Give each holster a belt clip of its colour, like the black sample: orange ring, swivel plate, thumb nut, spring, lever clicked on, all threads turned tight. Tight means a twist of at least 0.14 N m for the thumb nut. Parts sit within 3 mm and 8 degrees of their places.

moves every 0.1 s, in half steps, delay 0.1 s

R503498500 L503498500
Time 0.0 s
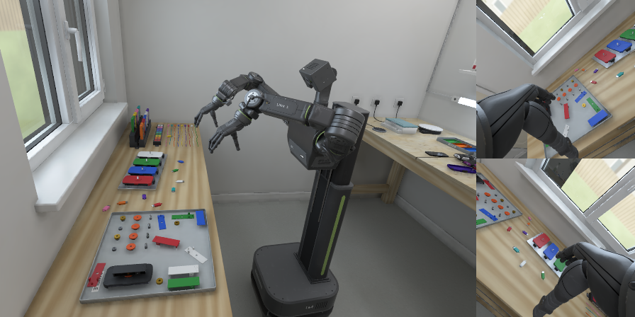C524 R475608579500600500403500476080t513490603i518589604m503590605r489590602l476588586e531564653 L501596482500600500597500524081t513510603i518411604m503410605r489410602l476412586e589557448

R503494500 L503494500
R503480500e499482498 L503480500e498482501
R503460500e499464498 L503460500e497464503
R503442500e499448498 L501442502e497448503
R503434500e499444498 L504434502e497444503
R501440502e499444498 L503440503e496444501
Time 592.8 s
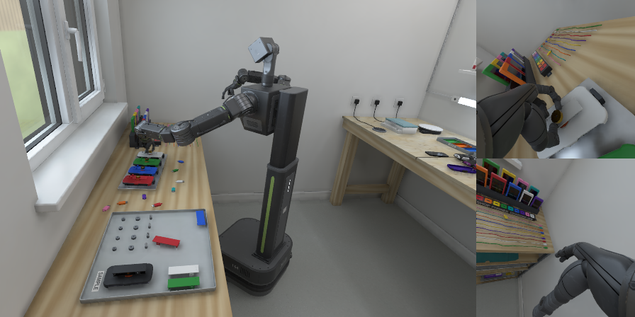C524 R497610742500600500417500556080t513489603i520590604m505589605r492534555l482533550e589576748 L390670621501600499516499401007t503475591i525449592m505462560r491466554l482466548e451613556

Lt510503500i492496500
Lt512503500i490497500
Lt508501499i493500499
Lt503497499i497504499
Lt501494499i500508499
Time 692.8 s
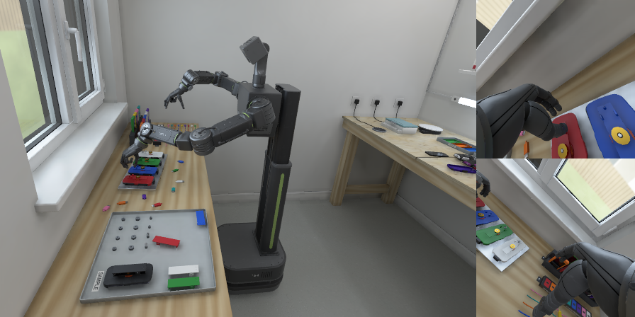C524 R419610659500600500401500483080t513489603i520590604m505589605r492534555l482533550e482575728 L388658553500600500593500536022t513477605i520443605m505443605r492466555l482467550e477608524

hold
hold
hold
hold
L515490477
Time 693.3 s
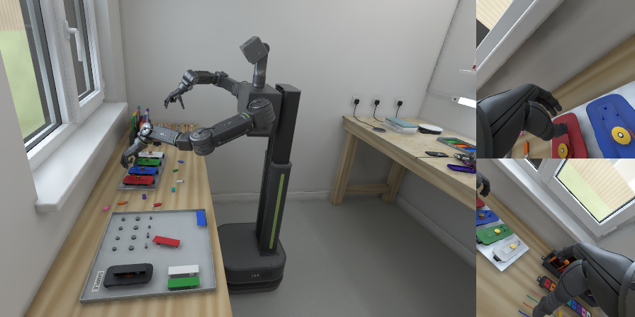C524 R419610659500600500401500483080t513489603i520590604m505589605r492534555l482533550e482575727 L388658553500600500593500536022t513477605i520443605m505443605r492466555l482467550e477608524

L527482451
L547478413
L562480384
L573486364
L575490357500502500500e587482405
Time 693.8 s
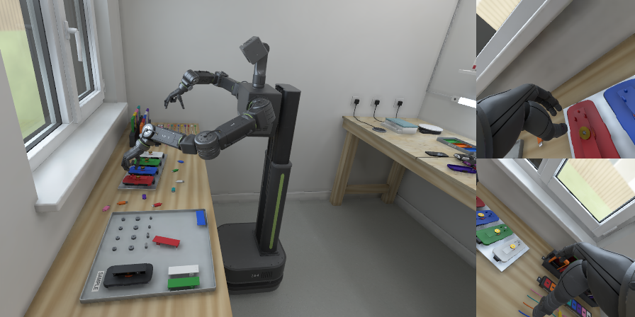C524 R419610659500600500401500483080t513489603i520590604m505589605r492534555l482533550e482575727 L395655539499600500593501536022t513477605i520443605m505443605r492466555l482467550e483608514

L578496354e591478412
L577496356e591474422
L577498356
L577498356
L577498356
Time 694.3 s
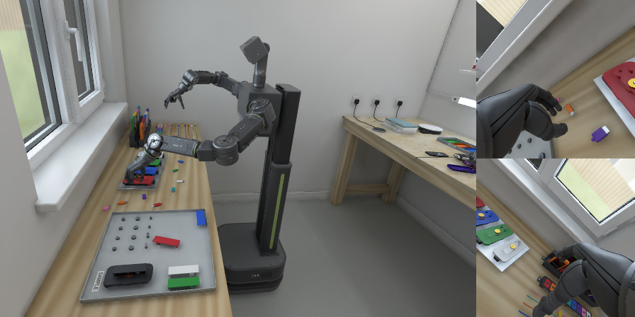C524 R419610659500600500401500483080t513489603i520590604m505589605r492534555l482533550e482575727 L410654509499600500593501535022t513477605i520443605m505443605r492466555l482467550e503604496

L577498356
L577500356499502498500
L577504356
L575510357
L573522361500500500500
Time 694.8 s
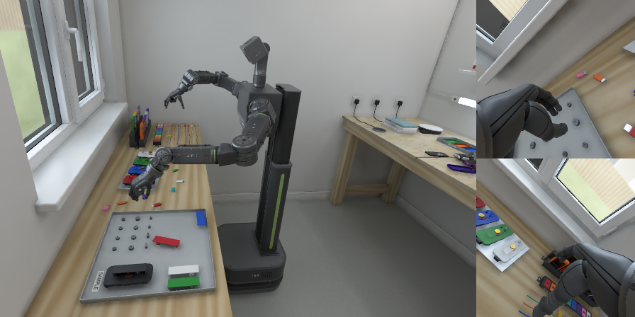C524 R419610659500600500401500483080t513489603i520590604m505589605r492534555l482533550e482575727 L425654479500600500594500534022t513477605i520443605m505443605r492466555l482467550e520598487

L567536375
L557548394500500500500
L540548427
L525542458
L511526482
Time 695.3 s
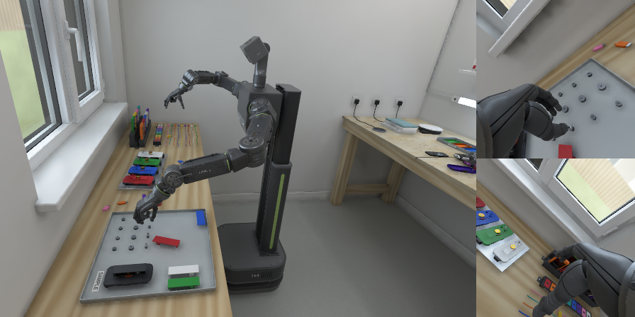C524 R419610659500600501401500483080t513489603i520590604m505589605r492534555l482533550e482575727 L436663456500600501594500534022t513477605i520443605m505443605r492466555l482467550e527598485

L505512496
hold
hold
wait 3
L500498506
hold
